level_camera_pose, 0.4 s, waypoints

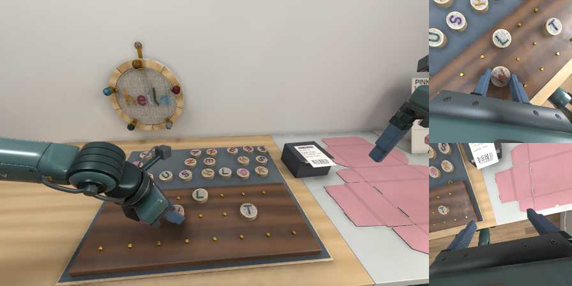R 358 183 260, 0 99 14, 100 -1 7, 110. L -98 353 260, 35 89 29, 65 -1 -76, 40. Base. Camera 412, 0 53 85, 100 0 0
R589546315500599514600499507110 L476588315535589529565499424040 B500500500

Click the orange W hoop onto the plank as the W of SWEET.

R590546315 L476593315535589529565499424030 B499500500
